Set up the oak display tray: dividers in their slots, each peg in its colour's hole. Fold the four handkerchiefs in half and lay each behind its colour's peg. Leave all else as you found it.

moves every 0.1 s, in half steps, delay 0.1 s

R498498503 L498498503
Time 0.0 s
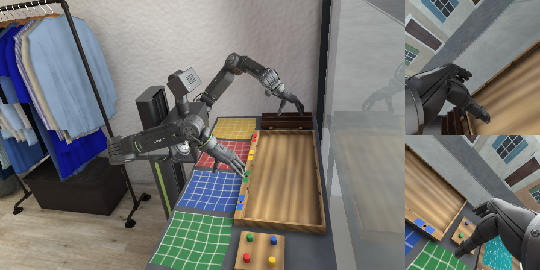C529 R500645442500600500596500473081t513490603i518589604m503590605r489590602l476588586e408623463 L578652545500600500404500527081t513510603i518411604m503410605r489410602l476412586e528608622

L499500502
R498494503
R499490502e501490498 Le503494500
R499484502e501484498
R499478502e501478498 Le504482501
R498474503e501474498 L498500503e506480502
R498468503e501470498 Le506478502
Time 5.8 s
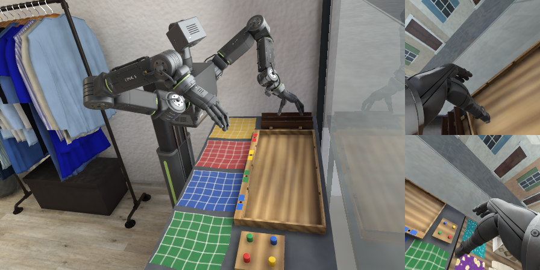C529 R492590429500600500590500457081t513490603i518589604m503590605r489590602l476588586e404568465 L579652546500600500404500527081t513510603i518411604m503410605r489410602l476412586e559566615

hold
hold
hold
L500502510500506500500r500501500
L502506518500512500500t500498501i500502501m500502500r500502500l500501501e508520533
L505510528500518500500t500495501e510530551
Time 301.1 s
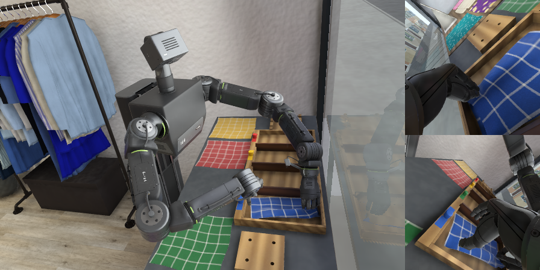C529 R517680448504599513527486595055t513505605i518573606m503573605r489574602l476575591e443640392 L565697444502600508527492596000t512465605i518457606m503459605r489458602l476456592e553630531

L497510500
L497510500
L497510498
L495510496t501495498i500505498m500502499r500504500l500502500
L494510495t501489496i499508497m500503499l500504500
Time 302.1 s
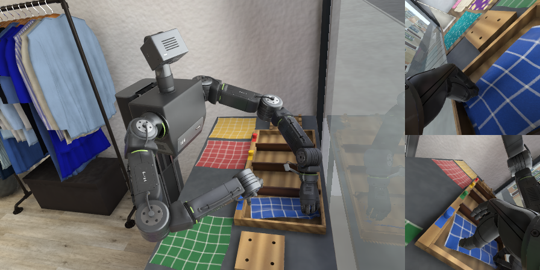C529 R517680448504599513527486595055t513505605i518573606m503573605r489574602l476575591e443640392 L564701442502600508527492596000t511463604i515458605m504460605r489462602l476460592e551633528

L493508493
L493508493
L495508494
L495508494
L495506494
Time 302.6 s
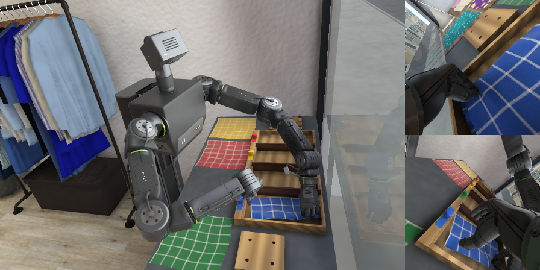C529 R517680448504599513527486595055t513505605i518573606m503573605r489574602l476575591e443640392 L563703440502600508527492596000t511463604i515458605m504460605r489462602l476460592e550634526

L493504493
L493502493
L494502495
L494500495
L494500495e498492486
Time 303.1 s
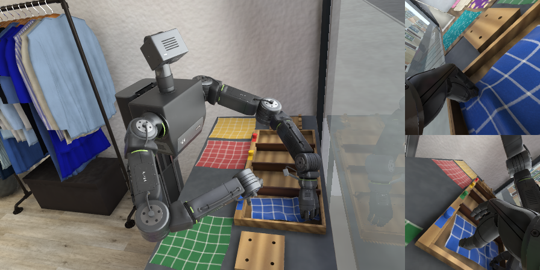C529 R517680448504599513527486595055t513505605i518573606m503573605r489574602l476575591e443640392 L562703438502600508527492596000t511463604i515458605m504460605r489462602l476460592e549635524

L493500493e496492485
L493500493e494498484
L495498494
L496498495
L496498495
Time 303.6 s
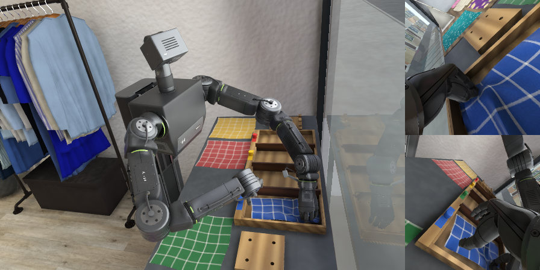C529 R517680448504599513527486595055t513505605i518573606m503573605r489574602l476575591e443640392 L561704437502600508527491596000t511463604i515458605m504460605r489462602l476460592e548634522

L495500496
L495500496
hold
hold
hold
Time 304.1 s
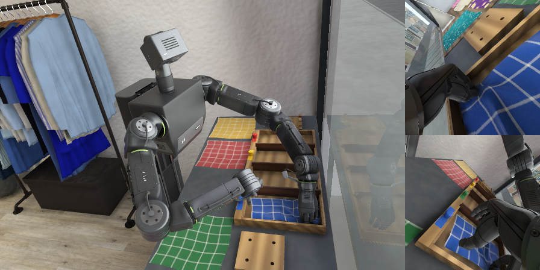C529 R517680448504599513527486595055t513505605i518573606m503573605r489574602l476575591e443640392 L561704436502600508527492596000t511463604i515458605m504461605r489462602l476460592e548634521

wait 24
L498494503
L498490503
L499484502
L499482502
L499478502t503489495i502508497m500501498r500497501l500497500
L498478503t502496499i501503499m500498500r500495500l500496500
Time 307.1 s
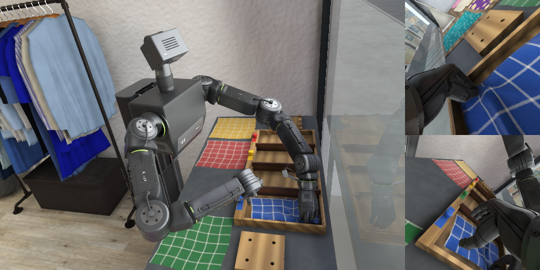C529 R517680448504599513527486595055t513505605i518573606m503573605r489574602l476575591e443640392 L561702436502600508527492596000t511463604i515458605m504460605r489462602l476460592e549633522

L499476504497500500500t501508501i501492501m500492501r500490500l500490500
L498476506496500502500t501503501i500496501m500496500r500495500l500495500
L500474507t501507500i501492500m500492500r500492500l500491500
L497472508496500502500t501501500i501496500m500499500r500499500l500498500
L499472509494500501500t500505500i500493499m500494500r500494500l500494500
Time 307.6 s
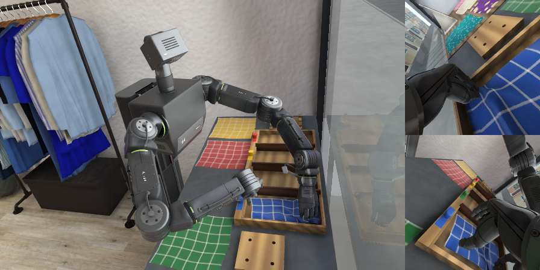C529 R517680448504599513527486595055t513505605i518573606m503573605r489574602l476575591e443640392 L561697436502600506527493596004t512469604i517454606m504452605r489452602l476450592e550631524

L499472509494500501500t500502500i500497500m500498500r500498500l501499500
L499474509494500501500t500507500i500493500m500493500r500493500l500494500
L499474509496500502500t500502500i500498500m500498500r500498500l500498500
L497476510496500502500t500506500i500493500m500494500r500494500l500493500
L497476510496500502500t500502500i500498500m500498500r500498500l500498500
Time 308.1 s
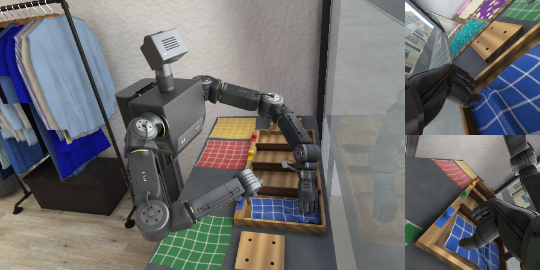C529 R517680448504599513527486595055t513505605i518573606m503573605r489574602l476575591e443640392 L561692437501600503527497596015t512475604i518447606m504446605r489446602l476445592e552629528

L497478510t500507500i500493500m500494500r500493500l500494500
L499478512497500500500t500502500i500499500m500499500r500499500l500499500
L497480510497500500500t500507500i500494500m500494500r500494500l500494500
L499484509497500500500t500507500i500493500m500493500r500493500l500493500
hold
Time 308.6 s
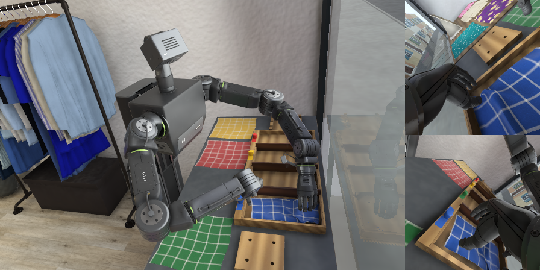C529 R517680448504599513527486595055t513505605i518573606m503573605r489574602l476575591e443640392 L561688439501600501527499596030t512482604i518440606m504440605r489439602l476437592e554627532

L498494503
L498496503
hold
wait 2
L496500505t501501500
L497502508i500499500m500499500l501499500
